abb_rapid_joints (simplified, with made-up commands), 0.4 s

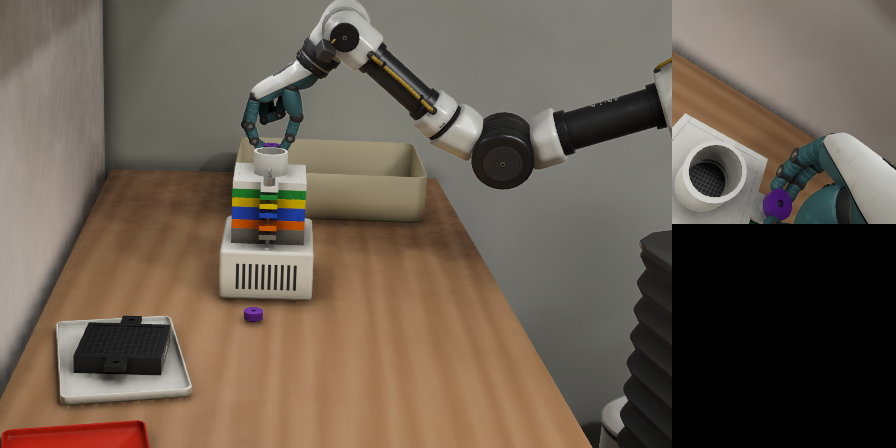R joints 62 24 71 11 -92 6, 640 -453 206, 0 -1 -100, 95 -32 0, 20, tips 16 30 124, 24 65 125, 6 64 125, -10 41 57, -22 41 52. Torso joints 297. Base. Camera 948 1258 623, -23 -93 -30, -97 22 5
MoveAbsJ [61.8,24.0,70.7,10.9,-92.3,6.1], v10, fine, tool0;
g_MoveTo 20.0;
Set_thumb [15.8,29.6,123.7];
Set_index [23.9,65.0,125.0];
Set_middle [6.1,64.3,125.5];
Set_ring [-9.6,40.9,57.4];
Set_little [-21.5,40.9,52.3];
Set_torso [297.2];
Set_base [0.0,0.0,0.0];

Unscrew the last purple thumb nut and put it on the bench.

MoveAbsJ [67.3,29.9,61.4,35.4,-93.6,-26.2], v300, fine, tool0;
g_MoveTo 22.6;
Set_thumb [15.7,27.5,123.8];
Set_index [24.0,67.9,124.9];
Set_middle [6.6,67.5,125.4];
Set_ring [-9.6,40.6,57.7];
Set_little [-21.6,41.0,53.1];
Set_base [0.1,0.0,0.0];
